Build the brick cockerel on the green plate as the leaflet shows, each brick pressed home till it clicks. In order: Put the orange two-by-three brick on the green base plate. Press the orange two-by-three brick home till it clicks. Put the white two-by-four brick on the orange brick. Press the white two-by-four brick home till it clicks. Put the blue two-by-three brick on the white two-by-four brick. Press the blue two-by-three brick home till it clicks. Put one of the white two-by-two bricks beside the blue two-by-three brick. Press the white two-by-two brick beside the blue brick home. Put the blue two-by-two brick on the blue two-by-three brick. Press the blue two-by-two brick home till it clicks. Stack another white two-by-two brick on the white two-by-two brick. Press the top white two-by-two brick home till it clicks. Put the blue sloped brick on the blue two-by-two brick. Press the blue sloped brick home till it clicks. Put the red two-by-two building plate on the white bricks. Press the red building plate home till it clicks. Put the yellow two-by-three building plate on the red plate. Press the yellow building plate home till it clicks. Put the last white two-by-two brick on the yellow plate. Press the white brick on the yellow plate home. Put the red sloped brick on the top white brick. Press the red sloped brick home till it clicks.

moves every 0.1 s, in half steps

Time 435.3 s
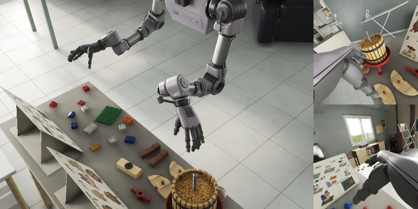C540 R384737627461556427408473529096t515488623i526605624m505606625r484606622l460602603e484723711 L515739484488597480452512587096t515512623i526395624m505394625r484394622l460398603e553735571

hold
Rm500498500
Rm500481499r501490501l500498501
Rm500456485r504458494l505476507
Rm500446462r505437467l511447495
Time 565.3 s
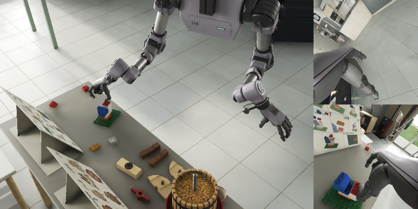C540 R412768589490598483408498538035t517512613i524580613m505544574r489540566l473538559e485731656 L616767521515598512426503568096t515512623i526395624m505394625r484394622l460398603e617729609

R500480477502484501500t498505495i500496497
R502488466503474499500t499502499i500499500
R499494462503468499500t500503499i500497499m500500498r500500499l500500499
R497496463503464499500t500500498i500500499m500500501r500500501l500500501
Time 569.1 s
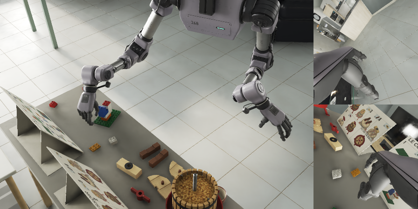C540 R412764543506600498473500404028t516517608i524575610m505544574r489540566l473538560e462726633 L616767522515598512426503567096t515512623i526395624m505394625r484394622l460398603e617729609

B488471522
B483458531
B480450537
B479448540
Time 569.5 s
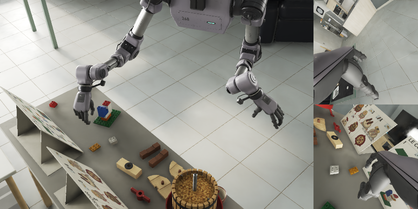C540 R406764545506600499482500402028t516517608i524576610m505544574r489540566l473538560e450726638 L611767543514598514420503560096t515512623i526395624m505394625r484394622l460398603e607729627

B481453537
B485464528
B491478517
hold
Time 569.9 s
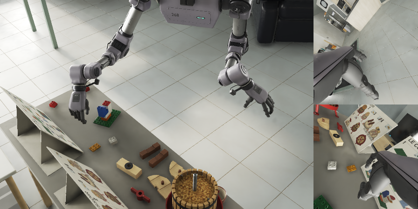C540 R402764546506600499490500401028t516517608i524575610m505544574r489540566l473538560e437726642 L606767559513598515416503554096t515512623i526395624m505394625r484394622l460398603e594729645

hold
hold
hold
hold
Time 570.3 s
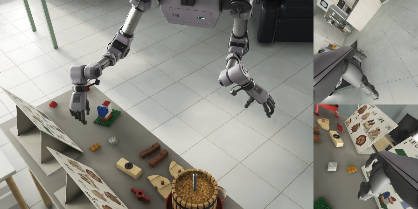C540 R403764546506600499489500401028t516517608i524575610m505544574r489540566l473538560e437726642 L607767558513598515416503554096t515512623i526395624m505394625r484394622l460398603e594729644

hold
hold
R502510492500494500500
R503518483502486501500
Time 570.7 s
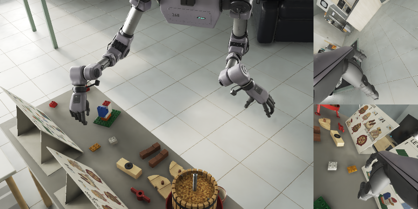C540 R403765545506600500492500400028t516517608i524575610m505544574r489540566l473538560e438726641 L607767558513598515416503554096t515512623i526395624m505394625r484394622l460398603e594729644

R505526473501478503500
R506532466501470503500
R506534466501466503500
R508532467500462504500
